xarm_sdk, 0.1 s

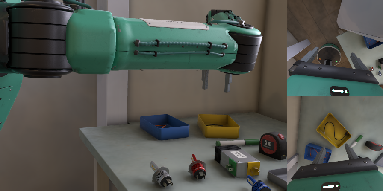R 702 -490 158, 1 0 -100, -33 -94 0, 66. L 605 -38 273, 0 0 -100, 0 -100 0, 110. Camera -456 -581 345, 94 27 -19, 28 -96 2
right.set_servo_cartesian([702.5, -490.2, 157.6, -179.8, -0.5, -19.4])
right.set_gripper_position(510)
left.set_servo_cartesian([605.3, -37.7, 272.6, -179.9, 0.1, 0.0])
left.set_gripper_position(850)

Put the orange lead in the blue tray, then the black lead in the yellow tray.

finish()
